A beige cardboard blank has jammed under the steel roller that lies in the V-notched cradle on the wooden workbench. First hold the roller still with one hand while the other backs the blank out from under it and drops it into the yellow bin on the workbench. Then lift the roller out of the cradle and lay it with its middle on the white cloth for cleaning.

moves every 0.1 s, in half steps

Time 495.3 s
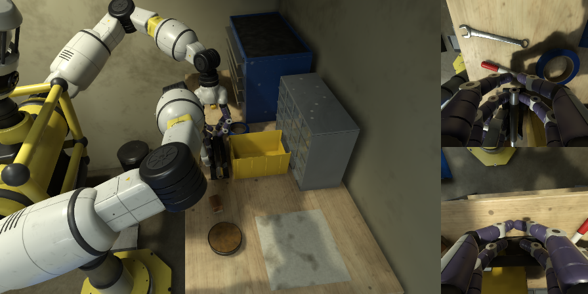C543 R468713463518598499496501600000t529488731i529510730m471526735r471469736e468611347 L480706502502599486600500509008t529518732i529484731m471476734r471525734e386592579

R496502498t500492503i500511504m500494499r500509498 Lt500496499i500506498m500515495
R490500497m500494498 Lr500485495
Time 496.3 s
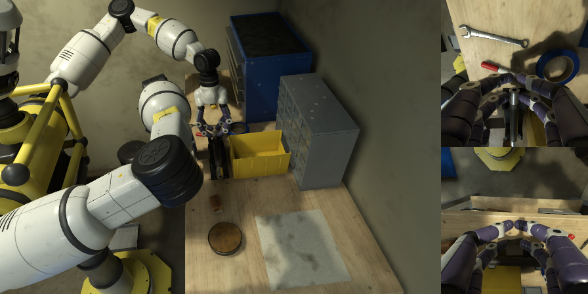C543 R452700459517598501483502598004t529484732i529514731m471527735r471470736e467604345 L480706502501599486600500509008t529518732i529485731m471476734r471524734e386592579

R507414486496464506500t500502500i500498500m500485495r500516495e498474474 Lt500498500i500503499m500513496r500487496
R513418487496466506500t500512495i500484493m500475490r500526490e497478476 Lt500497499i500504498m500514495r500486495
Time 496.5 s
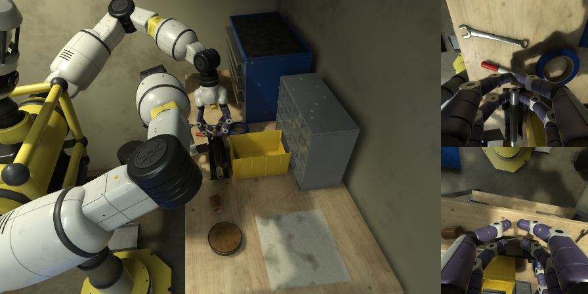C543 R452691458516599503469502595011t529482733i529518733m471527735r471470736e466601341 L480706502502599486600500509005t529517732i529486731m471476734r471524734e386592579

R525430487494466504500t500516493i500477490m500468487r500533487 Li500503499m500513495r500487495
R537444486494466504500t500510495i500485493m500470487r500531487 Lt500500499i500500501m500512496r500488496
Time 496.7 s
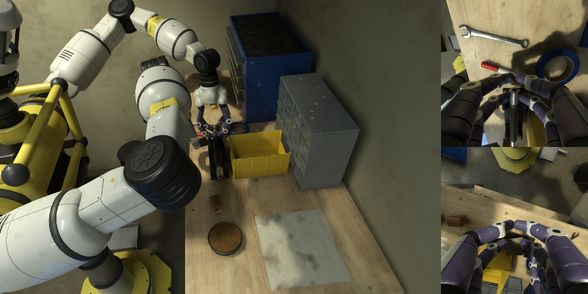C543 R454683456514599503456503590000t529489730i529509729m471527735r471470736e466599338 L480706502502599486600500509002t529515731i529488730m471476734r471524734e386592579

R549458487496466504500t500503499i500495498m500477491r500524491 Lt500501500i500498501m500511496r500489496
R559468485496464504500t500497502i500504502m500485495r500516495 Lt500502501
